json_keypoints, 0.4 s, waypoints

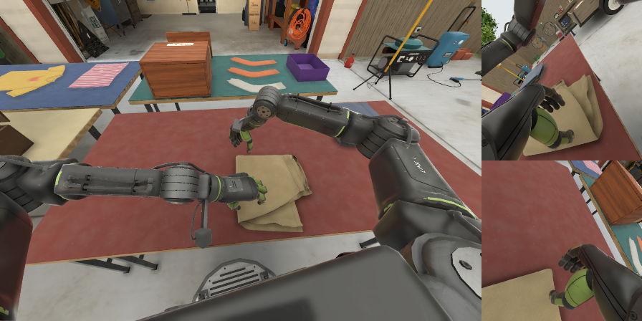R 517 -129 865, -12 -7 -99, 83 53 -14, 50, tips 15 14 124, 21 79 125, 4 79 125, -13 80 122, -28 82 109. L 289 -90 865, 10 -21 -97, -1 98 -21, 50, tips 15 -15 124, 21 -79 125, 4 -80 125, -12 -80 122, -28 -82 110. Base. Head -14 50. Camera 97 -19 1303, 62 -15 -77, -24 -97 0
{"right": {"points": [532.3, -120.7, 983.8, 488.3, -148.1, 870.1, 546.7, -110.9, 860.0], "thumb": [15.2, 14.3, 124.1], "index": [21.2, 79.5, 125.2], "middle": [3.7, 79.2, 125.2], "ring": [-12.7, 79.6, 121.7], "little": [-28.0, 81.6, 109.0]}, "left": {"points": [277.4, -65.0, 981.7, 288.6, -55.7, 857.6, 289.6, -124.1, 872.3], "thumb": [15.0, -14.5, 124.4], "index": [21.1, -79.3, 125.5], "middle": [4.3, -79.7, 125.5], "ring": [-12.4, -79.9, 121.9], "little": [-27.9, -81.6, 109.7]}, "base": [0.0, 0.0, 0.000], "head": [-0.244, 0.873]}

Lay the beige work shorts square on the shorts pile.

{"right": {"points": [534.6, -107.1, 943.9, 487.5, -131.1, 830.7, 549.1, -100.3, 820.0], "thumb": [15.3, 14.1, 124.1], "index": [20.8, 78.8, 125.2], "middle": [3.7, 78.3, 124.5], "ring": [-12.7, 79.4, 121.7], "little": [-28.0, 82.0, 109.0]}, "left": {"points": [272.2, -51.4, 940.9, 285.4, -42.4, 816.9, 286.1, -111.0, 831.9], "thumb": [15.2, -14.3, 124.4], "index": [21.1, -79.5, 125.5], "middle": [4.3, -80.1, 125.4], "ring": [-12.4, -80.3, 121.9]}, "base": [-0.1, 0.0, 0.000]}
